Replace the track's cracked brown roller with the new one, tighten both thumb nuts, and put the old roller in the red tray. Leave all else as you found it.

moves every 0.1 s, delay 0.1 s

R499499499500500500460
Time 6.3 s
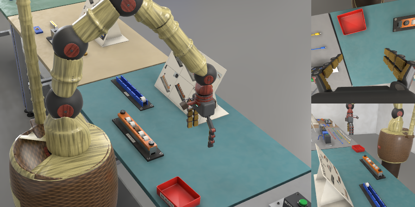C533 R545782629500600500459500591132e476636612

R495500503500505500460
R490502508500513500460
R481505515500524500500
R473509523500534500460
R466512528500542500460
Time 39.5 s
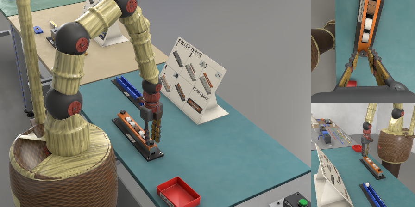C533 R496819673500600500573500568032e470653647

R499499498500500500482
hold
R499499498500499500500
R499498499500496499500
R499498499500490500500
R499498499500481500500
R500498499500467500500
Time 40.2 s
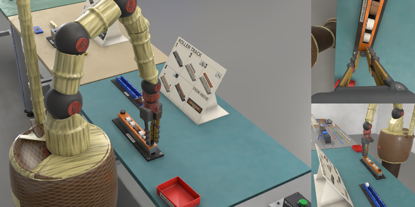C533 R496819673500600500568500573024e470653647

R500498499501455500500
R500498499501450500500
R500498499500449500500
R500498499500449500500
R500498499500449500500
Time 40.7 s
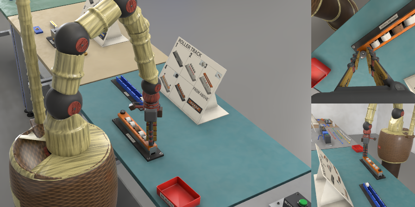C533 R496819673500600500496500600023e470653647

R499498499500448500500
R499497500500448500500
R499497500500449500500
R499497500501449500500
R499497500500449500500
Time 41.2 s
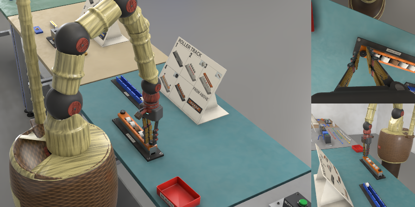C533 R496819673500600500416500554022e470652647

R499497500500448500500
R499497500500448501500
R499497499501449501500
R499497499501449501500
R498497499500449500500
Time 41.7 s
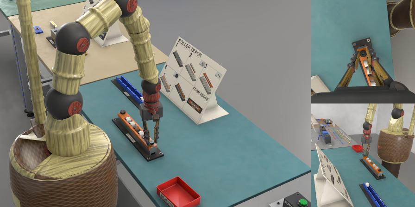C533 R496819673500600500407500463022e470652648

R498497499500449500500
R498497499500448501500
R499497499500449501500
R499498499500449501500
R499498499500449500500
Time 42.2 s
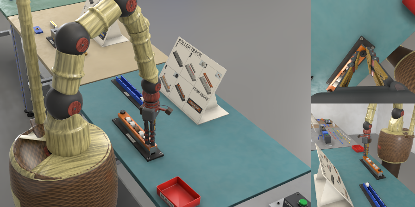C533 R496819673500600500476500403022e470652647

R499498499501452500500
R499498498501470500500
R499498498500489500500
hold
hold
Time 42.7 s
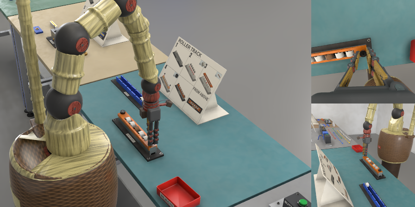C533 R496818673500600500540500408022e470652647

R499494499
R499489499
R499482498500504501500
R501480499500510500500
R509484505500524500500
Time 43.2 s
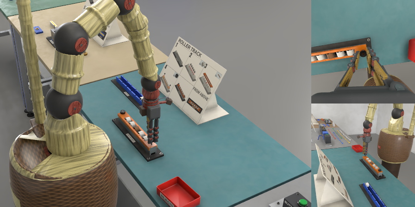C533 R496815673500600500538500408022e468649645

R518492511500538500500
R527501516500546500500
R531507518500548500500
R528511517501547499500
R523513513501546499500
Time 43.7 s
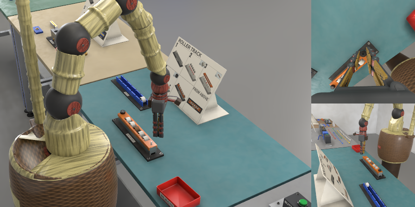C533 R506812680499600499472499404022e472651647

R515518509500545499500
R510522506500544499500
R506525503501541499500
R503525500501535499500
R500521499500523499500
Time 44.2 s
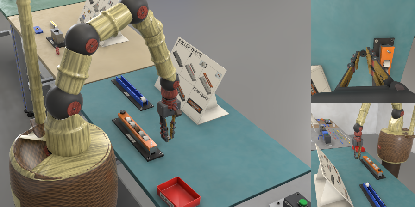C533 R515824685499600500410499455022e480662653

R499517499500511499500
R499512499
R499509498
hold
R499500498
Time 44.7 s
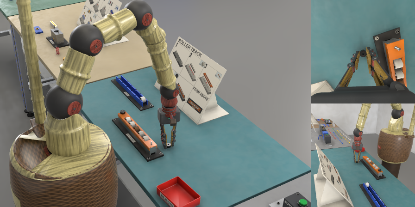C533 R515833685500600500403500476022e483669656

hold
hold
R499500498500500501514
hold
hold
hold
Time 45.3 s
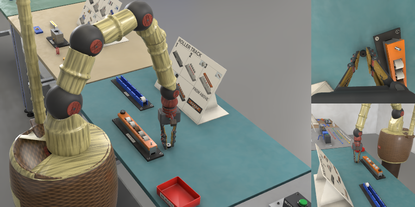C533 R515833685500600500403500476022e484669656

hold
R499496499
R499489499
R499480499500503499500
R499470500500516499500
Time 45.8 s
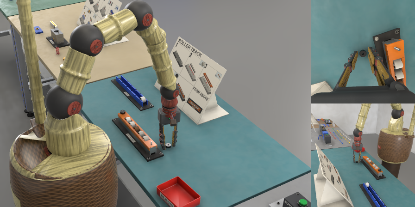C533 R515832685499600500403499476037e483668656

R499463501500531500500
R496463503500539500500
R492467507500541500500
R485474511500542501500
R481480516500543501500
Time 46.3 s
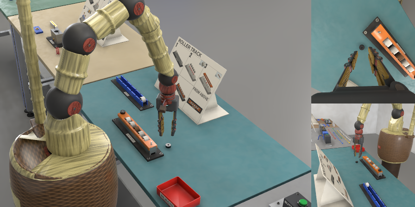C533 R513815687501600500404501529037e475656651

R476486520500543500500
R472490524500543500500
R467493527500546500500
R464494529501549501500
R463494531501550500500
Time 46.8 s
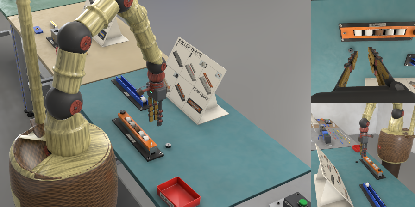C533 R500809699501600499456501590037e465651656

R462494532501551500500
R461494532501552501500
R461495532501552501500
R462495532501552501500
R462494532501552500500
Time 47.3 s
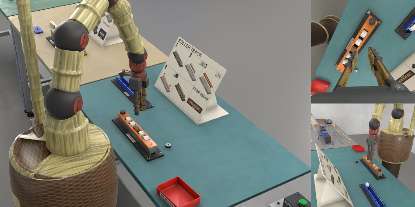C533 R479806717501600499547500588037e453651664

R463494529501549500500
R467496527501545500500
R476502518501538501500
R487508510501530501500
R495511503501518501500
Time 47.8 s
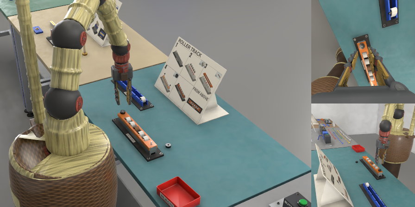C533 R462805732501600499597499523037e443653671

R499510500501508500500
R499505498
hold
hold
hold
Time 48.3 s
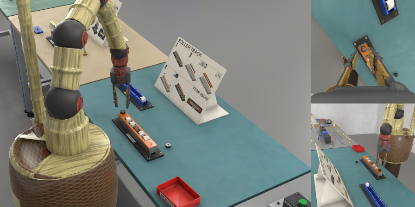C533 R460810733500600500600500506037e443656674

hold
R501507500
R501515500
R501518499
R500516500
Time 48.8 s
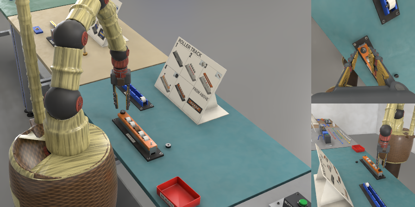C533 R460814733500600499600500506037e444659676

R499512499
R499507498
R499502498
R500500498
hold
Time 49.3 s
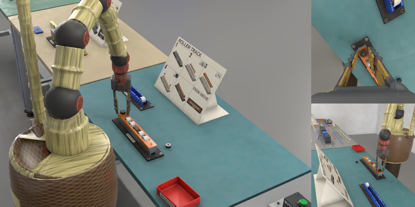C533 R461820734500600500600500506037e445663679

hold
R499498499500500500478
hold
R500498499
R500498499500499500500
hold
